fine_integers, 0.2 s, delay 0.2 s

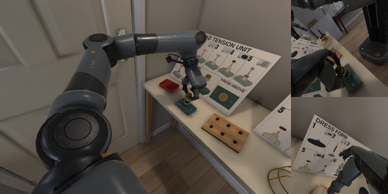R 592 -162 227, 0 0 -100, 88 -48 0, 96, tips 17 -13 122, 29 106 123, 6 107 125, -18 107 121. L 549 256 79, -1 0 -100, 28 96 0, 11, tips 18 -27 107, 26 -64 109, 6 -45 64, -14 -43 57. Camera 105 63 472, 49 55 -67, 75 -66 0
59195,-16200,22749,-27035,-15963,-66,9600,1684,-1268,12194,2905,10595,12350,560,10699,12462,-1797,10678,12109,54913,25611,7888,-4406,-30962,-6,1070,1820,-2732,10731,2553,-6421,10883,560,-4483,6378,-1354,-4274,5669

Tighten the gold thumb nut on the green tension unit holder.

59229,-16263,22734,-27028,-15955,-54,9600,1682,-1267,12195,2905,10593,12351,560,10697,12462,-1797,10676,12109,55093,25380,7899,-5727,-30699,50,1604,1727,-2350,10750,2566,-6762,10898,560,-4485,6368,-1352,-4143,5663
